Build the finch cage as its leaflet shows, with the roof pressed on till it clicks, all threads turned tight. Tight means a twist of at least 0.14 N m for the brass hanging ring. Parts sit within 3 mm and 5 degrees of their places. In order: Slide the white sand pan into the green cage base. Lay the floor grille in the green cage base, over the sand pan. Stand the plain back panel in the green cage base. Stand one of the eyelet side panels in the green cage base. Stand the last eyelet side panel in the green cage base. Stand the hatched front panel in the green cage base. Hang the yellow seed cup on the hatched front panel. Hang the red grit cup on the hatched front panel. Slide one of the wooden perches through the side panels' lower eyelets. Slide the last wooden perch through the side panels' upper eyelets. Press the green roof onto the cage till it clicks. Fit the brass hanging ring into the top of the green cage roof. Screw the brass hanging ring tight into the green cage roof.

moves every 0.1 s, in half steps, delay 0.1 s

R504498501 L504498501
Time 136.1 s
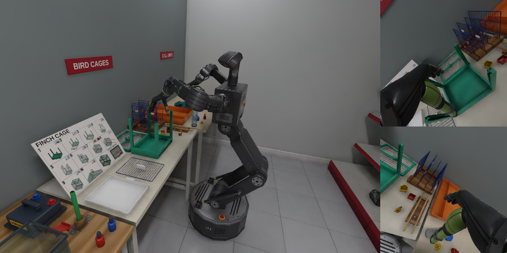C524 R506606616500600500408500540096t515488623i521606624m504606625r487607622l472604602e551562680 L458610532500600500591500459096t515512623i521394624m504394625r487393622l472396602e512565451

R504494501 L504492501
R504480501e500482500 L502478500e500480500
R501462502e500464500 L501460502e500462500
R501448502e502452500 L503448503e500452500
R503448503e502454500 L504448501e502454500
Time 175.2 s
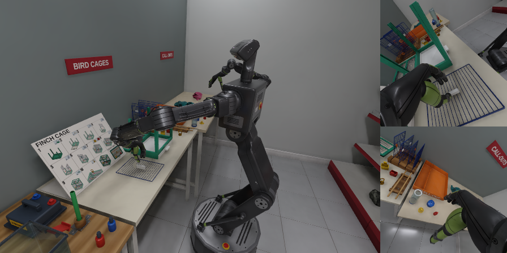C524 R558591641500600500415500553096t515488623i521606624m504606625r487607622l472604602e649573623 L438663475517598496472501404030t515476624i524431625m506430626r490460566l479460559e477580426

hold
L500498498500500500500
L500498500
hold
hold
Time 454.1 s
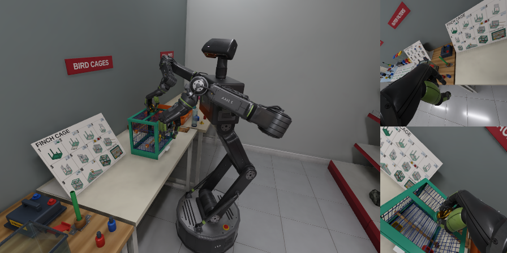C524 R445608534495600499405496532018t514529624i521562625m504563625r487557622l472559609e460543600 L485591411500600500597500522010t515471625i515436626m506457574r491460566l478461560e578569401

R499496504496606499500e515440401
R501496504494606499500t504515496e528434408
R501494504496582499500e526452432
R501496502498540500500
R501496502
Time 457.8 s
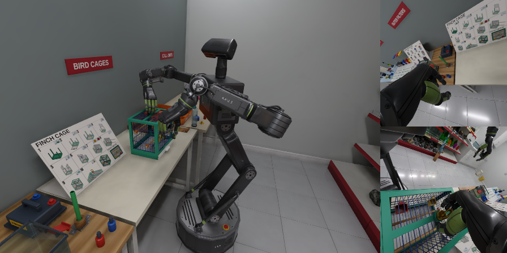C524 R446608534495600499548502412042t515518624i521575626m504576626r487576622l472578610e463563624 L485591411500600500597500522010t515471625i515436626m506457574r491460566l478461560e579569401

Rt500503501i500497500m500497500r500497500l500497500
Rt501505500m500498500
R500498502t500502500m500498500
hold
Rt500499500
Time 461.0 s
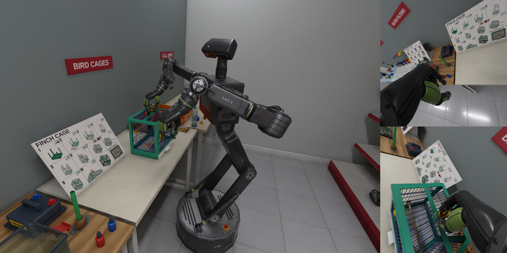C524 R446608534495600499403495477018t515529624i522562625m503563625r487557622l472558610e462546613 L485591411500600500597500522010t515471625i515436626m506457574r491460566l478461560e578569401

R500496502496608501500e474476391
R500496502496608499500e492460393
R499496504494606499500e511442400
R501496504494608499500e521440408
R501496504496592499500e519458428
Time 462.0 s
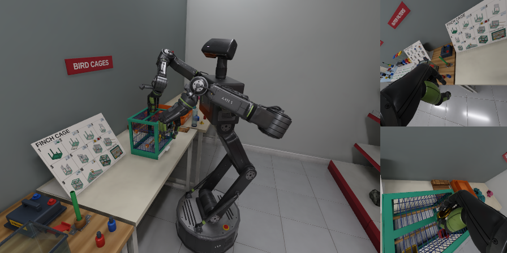C524 R445608534494600500453497588018t514529624i522562625m503563625r487557622l472558610e463533582 L485591411500600500597500522010t515471625i515436626m506457574r491460566l478461560e578569401

Rt500502500i500499500m500499500
R501496502t500498500i500502500m500502500r500502500l500502500
Rt500497500i500503500m500504500r500504500l500504500
Rt500497499i500503499r500505500l500505500
Rm500503500r500503500l500503500
Rt500499500i500503500r500507500l500507500
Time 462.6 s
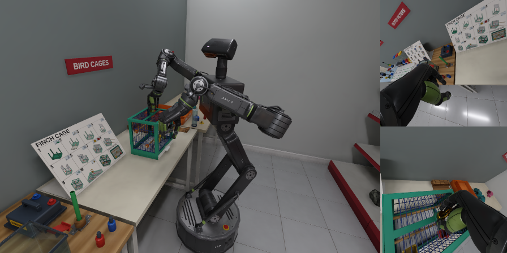C524 R445608534494600500453498588026t514526624i522565625m504567626r487561622l472562610e463533582 L485591411500600500597500522010t515471625i515436626m506457574r491460566l478461560e578569401

Rr500508500l500509500
R501498502500484500500t501493501i500509501m500508500r500512500l499514500
R501498502502444500500i499508500r500510500l500511500
R504498501504410499500e508488553
R506498501504396499500
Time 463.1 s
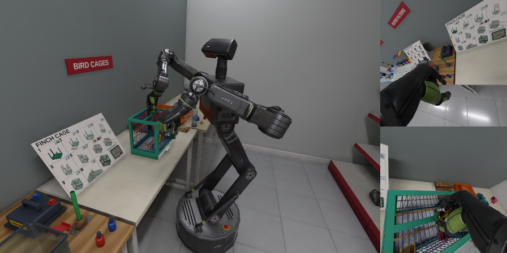C524 R445608534495600499431497572041t515519625i521574626m503575626r487575622l472578610e464532588 L485591411500600500597500522010t515471625i515436626m506457574r491460566l478461560e578569401

R505498503504394501500
R503498503504394501500e515512596
R503498503506394501500
R504498501506394501500
R503500503504398501500e528538599
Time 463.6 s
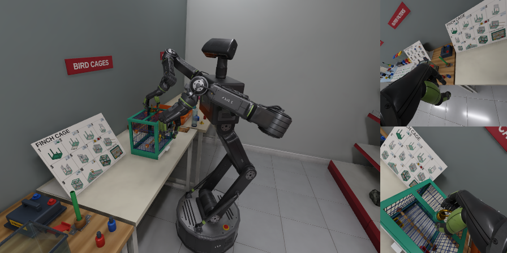C524 R446608534495600500402495482043t515518625i521575625m503576626r487576622l472579610e468536614 L485591411500600500597500522010t515471625i515436626m506457574r491460566l478461560e578568401

R503500505504410501500
R503498505504420501500e528514556
R503500505504424499500
R499498504502428500500
R500500502502432500500e497538522
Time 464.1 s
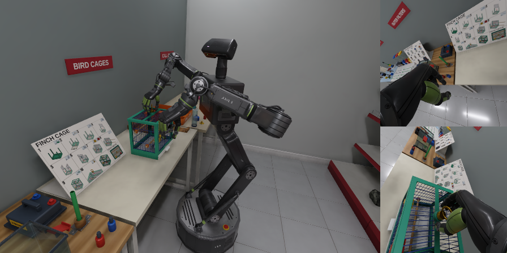C524 R446608534495600500444497417043t515518625i521575625m503576626r487576622l472579610e474542629 L485591411500600500597500522010t515471625i515436626m506457574r491460566l478461560e578569401

R499500504502430500500e486560517
R501500506504426501500e475580509
R503500507504424501500e470586497
R503500505506414501500e464576479
R503500505506404501500
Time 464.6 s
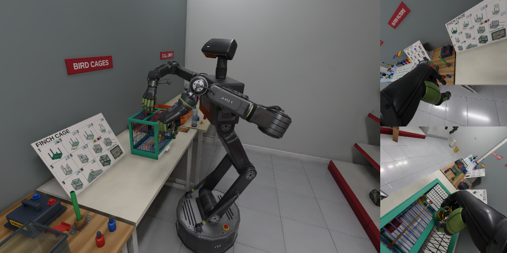C524 R446608535495600499508500400043t515518625i521575625m503576626r487576622l472579610e467561629 L485591411500600500597500522010t515471625i515436626m506457574r491460566l478461560e578569401

R501498502502426500500
R502498500500466500500
hold
Rt500503500i500497500m501497500r500497500l500499499
Rt500505500i500498500m501499500l500497499
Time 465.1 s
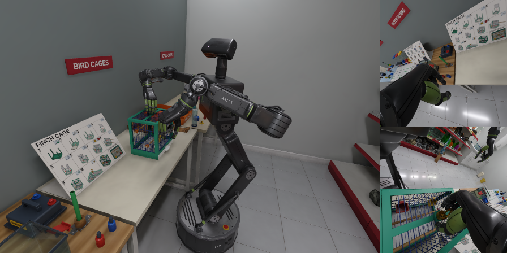C524 R446608534495600499548502412043t515518625i521575625m503576626r487576622l472579610e463564624 L485591411500600500597500522010t515471625i515436626m506457574r491460566l478461560e579569401

Rt500502500m500498500l501500500
Ri500499500m500499500l500498500
hold
Rm500499500l500498500
hold
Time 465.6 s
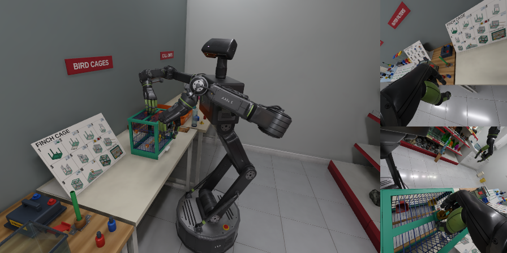C524 R446608534495600499548502412037t515521625i521573625m504573625r487573622l472575609e463564623 L485591411500600500597500522010t515471625i515436626m506457574r491460566l478461560e579569401

hold
Rt500506500i500495500m500495500r500494500l500495500
hold
R501498502t500506500i500495500m500495500r500494500l500495500
Rt500505500i500495500m500495500r500494500l500495500
Rt500505500i500495500m500495500r500494500l500495500
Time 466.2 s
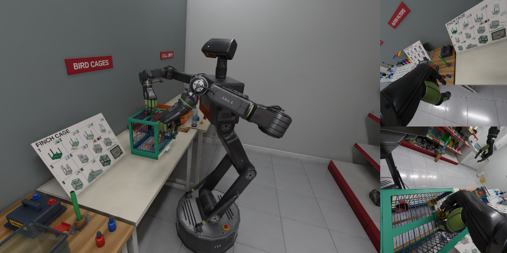C524 R446608535495600499548502412025t515527625i521566626m504567626r487566622l472569609e463564623 L485591411500600500597500522010t515471625i515436626m506457574r491460566l478461560e579569401

Rt500500499i500494500m500495500r500494500l500495500
Ri500499500m500494500r500494500l500495500
Rt500506499i500497499m500499499l500494500
Rt501514497i500495498m500499498r500498499
Rt502519495i500492497m500498498
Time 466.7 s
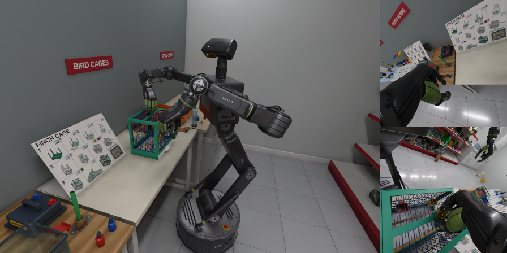C524 R446608535495600499548502412020t515528624i521563625m504563625r487558622l472561609e463564624 L485591411500600500597500522010t515471625i515436626m506457574r491460566l478461560e579569401

R501498502500512500500m500496498
R502498500498550500500t502517495i500490497m500495498
R502496499496582501500i499490497e533472543
R504496499494588501500t501513497i499491498e536456539
R502496499494582501500t501511497i499493498m501496499
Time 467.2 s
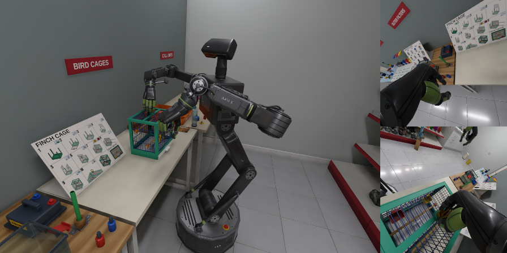C524 R446608535495600499501500400018t515530624i521564625m504564625r487558621l472560609e469559631 L486590411500600500597500522010t515471625i515436626m506457574r491460566l478461560e579569401

R500496498496578501500t501513497i499491498
R500496498496578499500t502516495i499490497m501495498
R500494498496578499500e499468485
R500494498496580501500e491464469
R500494498496584501500
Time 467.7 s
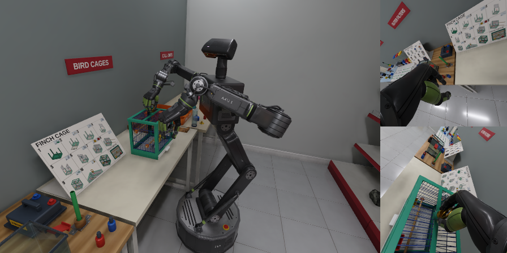C524 R446608534495600499435497424019t515530624i521563626m504564625r487558621l472560609e470551629 L485591411500600500597500522010t515471625i515436626m506457574r491460566l478461560e578569401

R499494498496590501500e471466438
R498494500496598501500
R498494500496604501500e465462397
R498494500496608501500
R498494501496610501500e473476387
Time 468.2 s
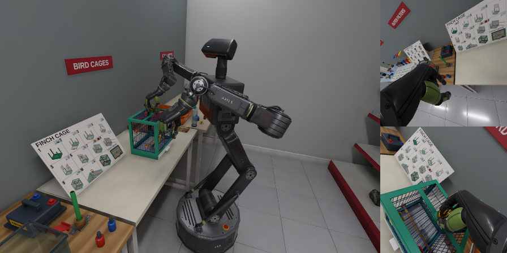C524 R446608534495600499400495504019t514530624i521564626m504564625r487558621l472560609e462542608 L485591411500600500597500522010t515471625i515436626m506457574r491460566l478461560e578569401

R498494501496608499500e481482395
R498496501496608499500e501460398
R499496504496608499500e519444402
R499494504498594500500e521454421
R501494504500554500500
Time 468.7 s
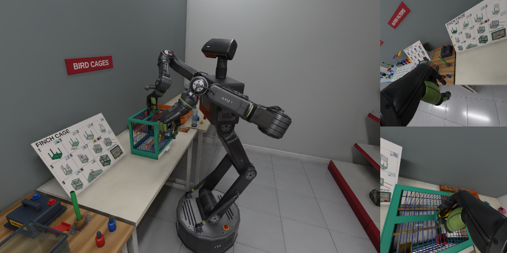C524 R445609534494600499445498583019t514530624i521563626m504564625r487558621l472560609e463533583 L485591411500600500597500522010t515471625i515436626m506457574r491460566l478461560e578569401

R501494504500520500500
Rt504515496m500493498
hold
R501498502500500500500
hold
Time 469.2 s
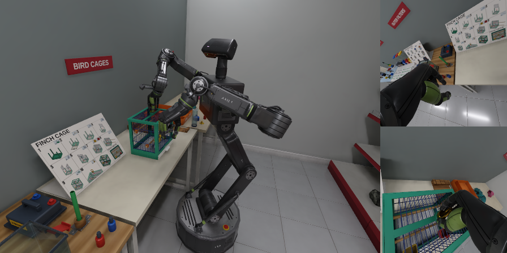C524 R445609534494600499452498588018t515530624i521563625m504563625r487558621l472560609e463532582 L485591411500600500597500522010t515471625i515436626m506457574r491460566l478461560e578569401

L501498502
hold
Rt502512497i500492498m500496499
Rt501504499i500497499m500499499
Rt500499500i500501500m500501500r500501500l500501500
Rt500497500i500503500m500503500r500504500l500504500
Rt500496500i500504500m500504500r500505500l500505500
hold
Rr500507500l500506500
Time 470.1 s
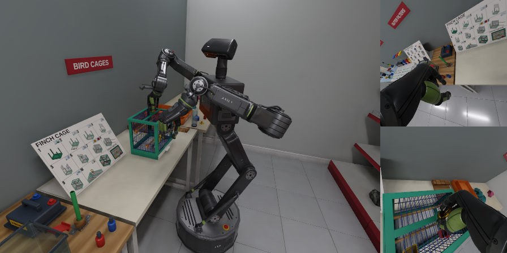C524 R445608534494600499452498588027t515526624i521568626m503568625r487562621l472564609e463532582 L485591411500600500597500522010t515471625i515436626m506457574r491460566l478461560e578569401

Rl500507500
R503498503500492500500t500495500i500505500m501505500r500510500l500510500
R503496503502456499500t500493500i500508500m501507500r500510500l500510500
R501494502504418499500
R503496503504398501500t500496500l501503500e511490566
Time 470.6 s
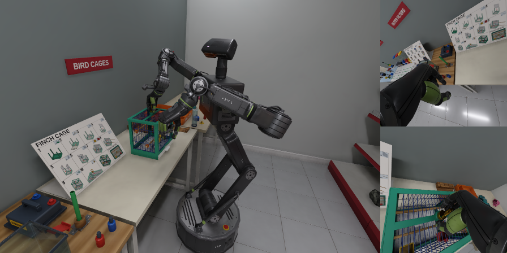C524 R445608534495600499428497569040t515520624i521575626m504574625r487576621l472577609e464532587 L485591411500600500597500522010t515471625i515436626m506457574r491460566l478461560e578569401

R504498501504394501500
R506498501506394501500
R503498503506394501500e517520605
R503498503504396501500
R503500505504396501500
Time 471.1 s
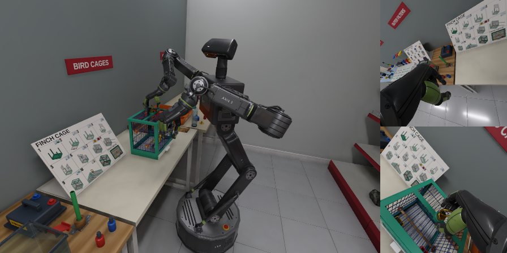C524 R446608534495600499403495478043t515518624i521576626m504575625r487577621l473578609e468535612 L485591411500600500597500522010t515471625i515436626m506457574r491460566l478461560e578569401

R503500505504406501500e527534586
R503500505504416501500e529514558
R501498502504422499500
R501498502504428499500
R499498504502432500500e500538527
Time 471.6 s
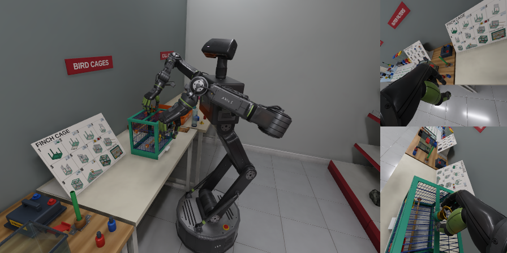C524 R446608534495600500447498415043t515518624i521576626m504575625r487577621l473578609e474541628 L485591411500600500597500522010t515471625i515436626m506457574r491460566l478461560e578569401

R499500504501430502500e486566523
R501500506504428501500e476582515
R503500507504426501500e471584499
R503500507504418501500e467574482
R503500505504408501500
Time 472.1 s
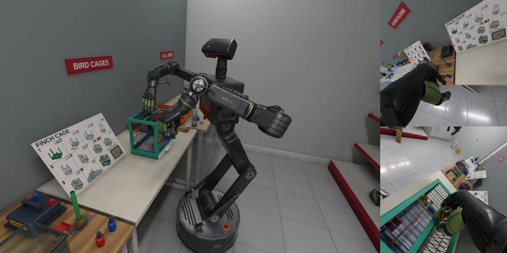C524 R446608535495600500511500401043t515518624i521576626m504575625r487577621l473578609e468560630 L485591411500600500597500522010t515471625i515436626m506457574r491460566l478461560e578569401

R501498502504416501500
R502498500502452500500
hold
hold
Rt500503500i500498500m500499500r500497500l500497500
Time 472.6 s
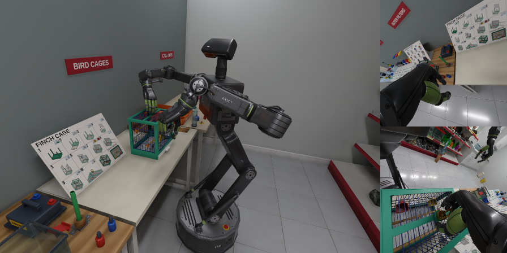C524 R446608534495600499549502413043t515518624i521576626m504575625r487577621l473578609e463564623 L485591411500600500597500522010t515471625i515436626m506457574r491460566l478461560e579569401

Rt501508499i500495499m500498499
Rt500503500i500498500m500499500
Rt500508499i500496499m500498500
Rt500498500i500500501
Ri500501500
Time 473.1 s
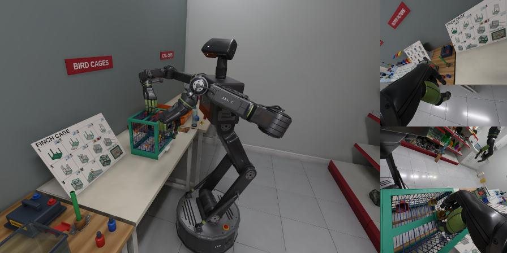C524 R446608534495600499548502412032t515525624i521572625m504573625r487574621l473575609e463564623 L485591411500600500597500522010t515471625i515436626m506457574r491460566l478461560e579569401

Rt500496501i500501500
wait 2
Rt500505500i500496500m500496500r500496500l500496500
hold
Rt500505500i500496500m500495500r500496500l500496500
Rt500504500i500496500m500496500r500496500l500495500
